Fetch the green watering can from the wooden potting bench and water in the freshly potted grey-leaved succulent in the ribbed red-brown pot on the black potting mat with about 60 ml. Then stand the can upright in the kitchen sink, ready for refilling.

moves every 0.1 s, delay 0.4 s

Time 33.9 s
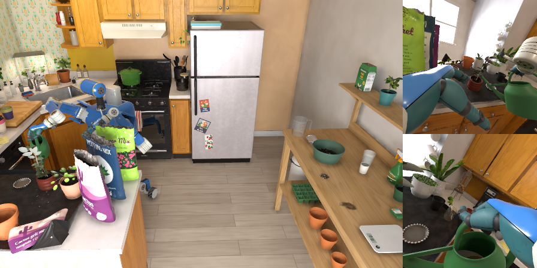C529 R233726648468590471411461477000t555568600i520543579m504542551e228702741 L308724677415552490492506599096t515512623i521394624m504394625e397767704

R501493501503500501500
hold
hold
hold
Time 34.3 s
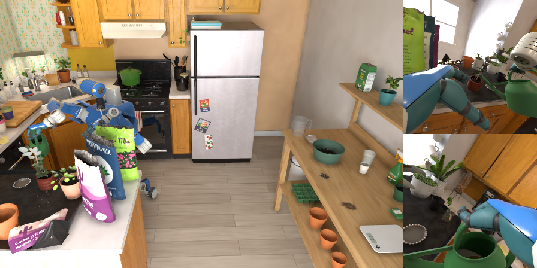C529 R233724647466590474412460476000t555568600i520543579m504542551e233702740 L308724677415552490492506599096t515512623i521394624m504394625e397767704

R499497503501500501500
hold
hold
hold
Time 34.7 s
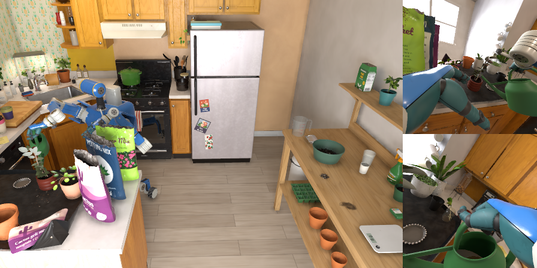C529 R233723646465591476412459475000t555568600i520543579m504542551e235702739 L308724677415552490492506599096t515512623i521394624m504394625e397767704

hold
hold
hold
hold
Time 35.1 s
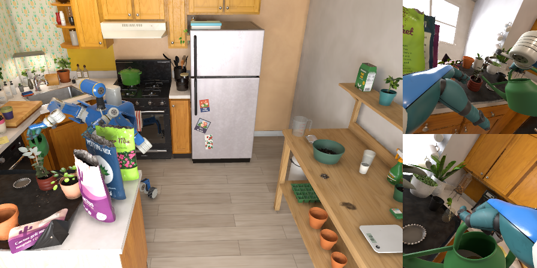C529 R233723646465590476412459475000t555568600i520543579m504542551e235702739 L308724677415552490492506599096t515512623i521394624m504394625e397767704

hold
hold
hold
hold
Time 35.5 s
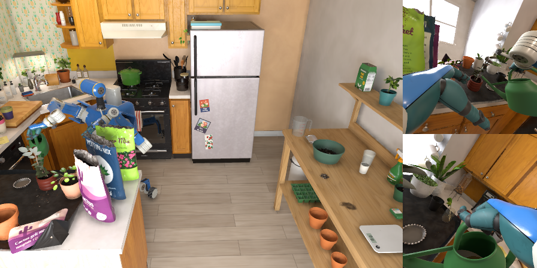C529 R233723646465590476412459475000t555568600i520543579m504542551e235702739 L308724677415552490492506599096t515512623i521394624m504394625e397767704

hold
hold
hold
hold
